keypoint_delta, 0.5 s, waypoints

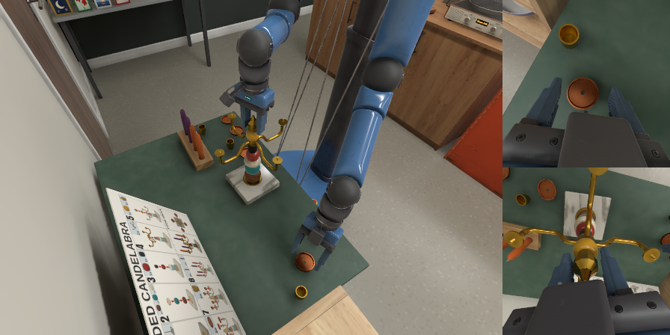R 8 502 571, 0 100 0, 80 0 -59, 40. L 157 722 280, -30 88 -37, -78 0 63, 68. Base. Camera 1519, 0 77 64, 100 0 0

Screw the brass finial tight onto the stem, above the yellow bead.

R500500501527501499472501499 L500500500 B500500500
